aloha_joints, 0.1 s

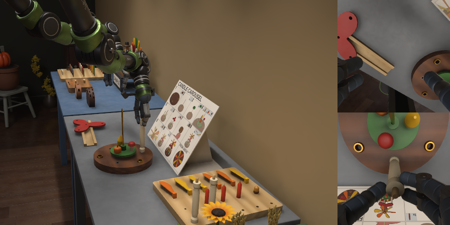R joints -23 31 49 -28 -109 -44, 570 -70 165, 1 0 -100, 43 90 0, 15, tips 0 -17 145, 12 16 146, -12 16 146. L joints 4 39 49 41 -95 92, 665 191 249, -13 -3 -99, 5 -100 3, 75, tips 0 47 145, 12 -46 147, -12 -45 147. Torso joints 826. Base. Camera -458 -1070 685, 72 61 -32, 65 -76 3
[0.078, 0.685, 0.848, 0.724, -1.655, 1.607, 0.60, 0.000, 0.047, 0.145, 0.012, -0.046, 0.147, -0.012, -0.045, 0.147, -0.395, 0.547, 0.847, -0.480, -1.904, -0.771, 0.12, 0.000, -0.017, 0.145, 0.012, 0.016, 0.146, -0.012, 0.016, 0.146, 0.826, 0.000, 0.000, 0.000]

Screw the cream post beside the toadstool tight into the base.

[0.078, 0.684, 0.851, 0.724, -1.657, 1.608, 0.60, 0.000, 0.047, 0.145, 0.012, -0.046, 0.147, -0.012, -0.045, 0.147, -0.390, 0.560, 0.826, -0.461, -1.916, -0.742, 0.11, 0.000, -0.015, 0.144, 0.012, 0.015, 0.146, -0.012, 0.016, 0.146, 0.826, 0.000, 0.000, 0.000]
